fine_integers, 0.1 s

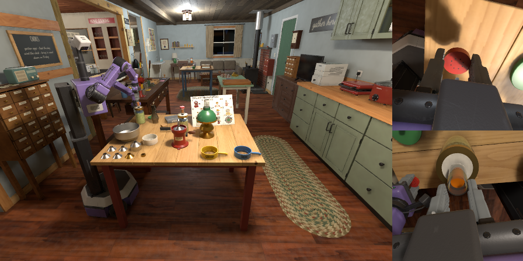R 455 53 262, 0 0 -100, -56 -83 0, 31. L 495 240 49, 1 0 -100, 78 -63 1, 39. Base. Camera -140 -1699 730, 54 72 -43, 79 -61 -2
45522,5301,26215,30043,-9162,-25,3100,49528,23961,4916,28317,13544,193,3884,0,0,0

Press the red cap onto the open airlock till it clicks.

45338,2474,29847,30054,-9165,-13,3100,48711,21229,11833,28346,13559,151,3053,0,0,-1
